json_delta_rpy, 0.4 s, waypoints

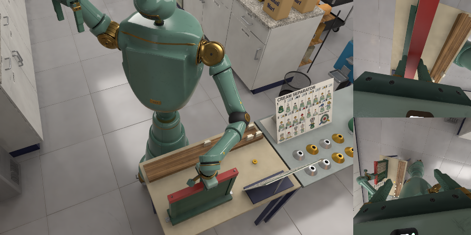R 284 -221 860, 15 -1 -99, -42 -91 -5, 110. L 467 332 275, 0 -2 -100, -77 -63 2, 27. Base. Camera 944 350 1364, -58 -17 -79, -28 96 0

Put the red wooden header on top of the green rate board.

{"right": {"position": {"x": 0.0, "y": -0.1, "z": -0.1}, "rotation": {"roll": -0.1, "pitch": 0.1, "yaw": -0.2}}, "left": {"position": {"x": -0.2, "y": -0.1, "z": -1.5}, "rotation": {"roll": 0.1, "pitch": -0.1, "yaw": 0.0}, "grip": 0.42}}
